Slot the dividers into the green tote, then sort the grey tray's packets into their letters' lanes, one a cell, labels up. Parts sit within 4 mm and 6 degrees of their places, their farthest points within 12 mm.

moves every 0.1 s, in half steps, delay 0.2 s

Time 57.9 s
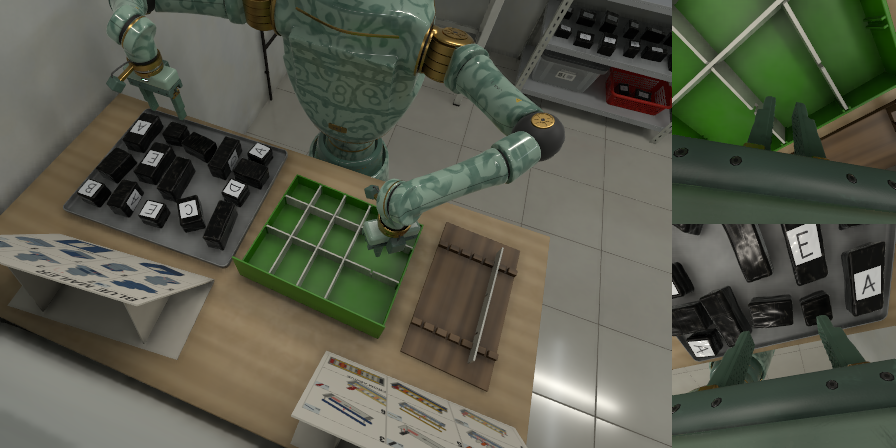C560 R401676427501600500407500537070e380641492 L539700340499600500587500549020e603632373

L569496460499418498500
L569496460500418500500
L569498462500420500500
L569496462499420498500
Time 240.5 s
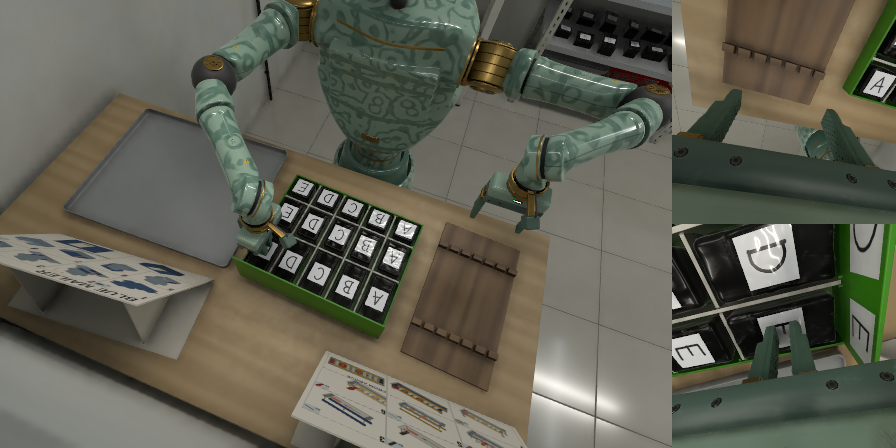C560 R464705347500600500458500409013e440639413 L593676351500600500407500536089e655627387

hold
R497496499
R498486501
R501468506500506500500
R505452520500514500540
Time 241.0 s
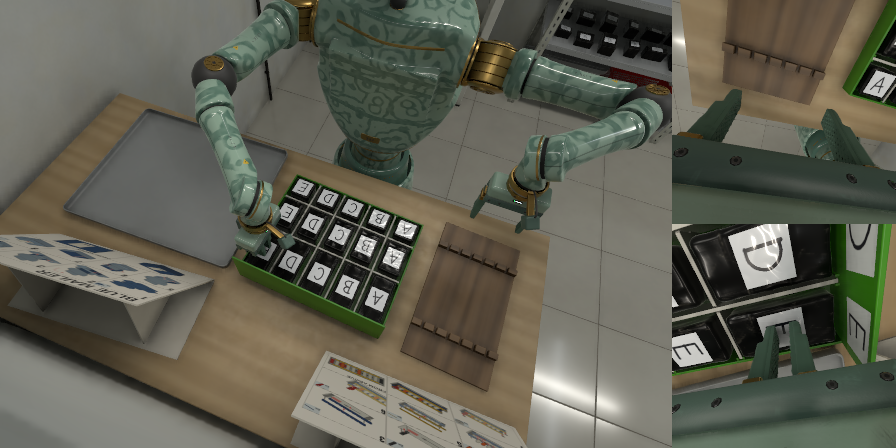C560 R463704346500600500457500410013e440638413 L593676351500600500407500536089e655627387

R510450548500532500540
R514458575500552500540
R516464590500564500537
R519466595499566498500
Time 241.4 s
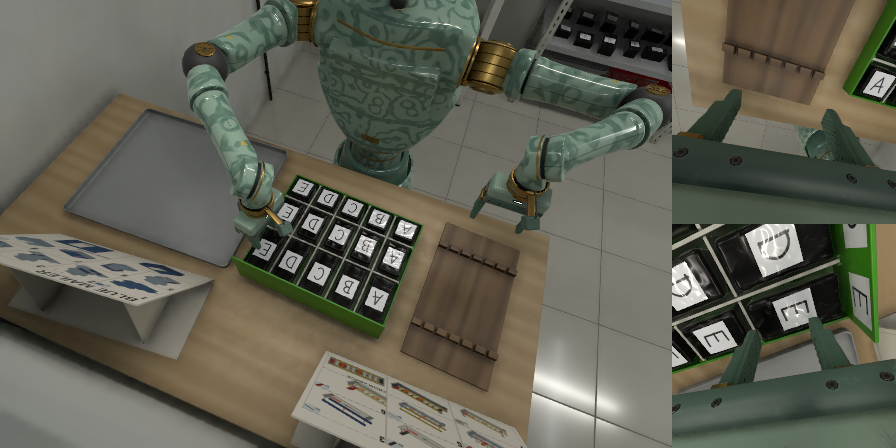C560 R465694358500600500434500425087e433632419 L593676351500600500407500536089e655627387

R520466597501566497500e453494549
R518466598501568497500e460498546
R517466596502568499500e465498543
R520464597502568499500
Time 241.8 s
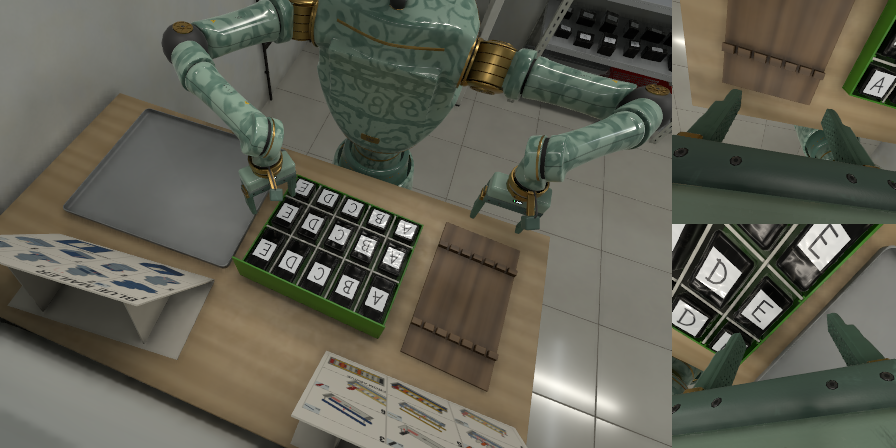C560 R469688375500600499409500459090e422630430 L593676351500600500407500536089e655627387

R520466597504568498500
R519466595503566496500
R518468589502560499500
R515472577502554499500
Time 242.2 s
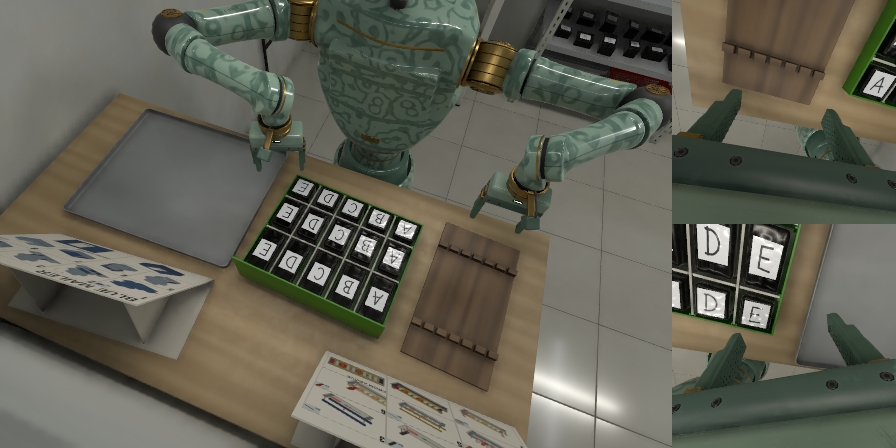C560 R473680397500600499401500512090e416630439 L593676351500600500407500536089e655627387

R511480557502540499500
R508488536502524499500
R503494516502510499500
hold
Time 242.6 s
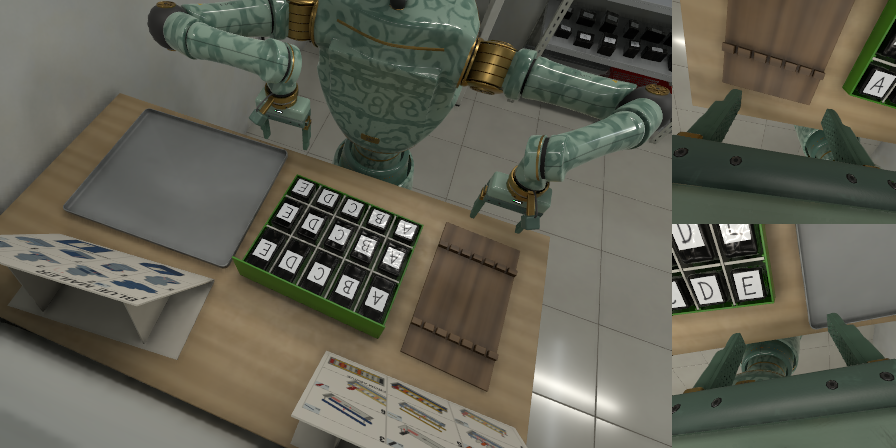C560 R475676407500600499406500535090e414630443 L593676351500600500407500536089e655627387

R501500502
hold
hold
hold
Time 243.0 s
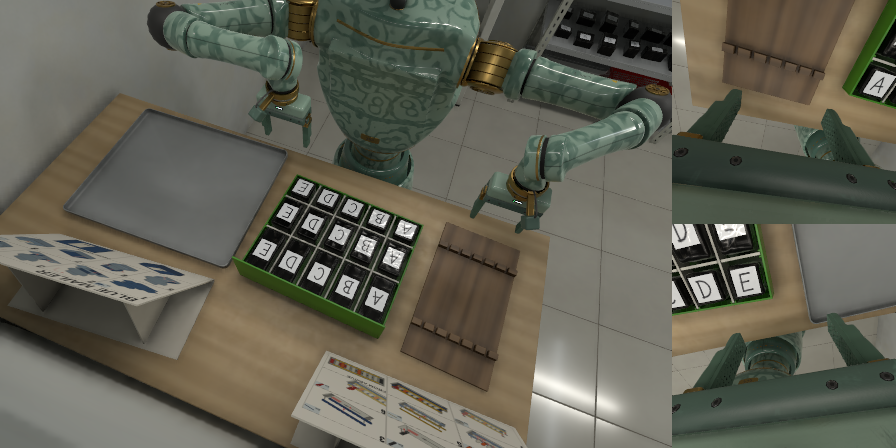C560 R476676408500600500407500536090e414630443 L593676351500600500407500536089e655627387

hold
hold
hold
hold
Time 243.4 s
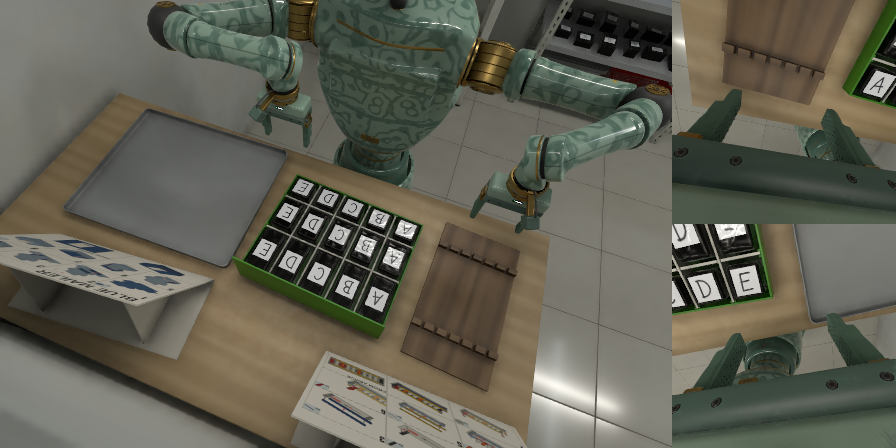C560 R476676408500600500407500536090e414630443 L593676351500600500407500536089e655627387

hold
hold
hold
hold
